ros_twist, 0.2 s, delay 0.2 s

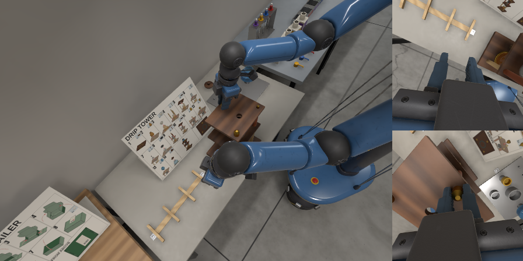R 664 141 324, 12 7 -99, 50 -87 0, 19. L 686 424 323, 33 -9 -94, -26 -97 0, 33. Base. Camera 611 629 988, 18 -47 -86, -98 -15 -12

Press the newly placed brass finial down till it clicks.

right_twist: {linear: {x: -0.003, y: 0.003, z: -0.002}, angular: {x: 0.00, y: 0.00, z: 0.00}}
right_gripper: {position: 0.000}
left_twist: {linear: {x: 0.000, y: 0.000, z: 0.000}, angular: {x: 0.00, y: 0.00, z: 0.00}}
left_gripper: {position: 0.033}
cmd_vel: {linear: {x: 0.000, y: 0.000}, angular: {z: 0.00}}
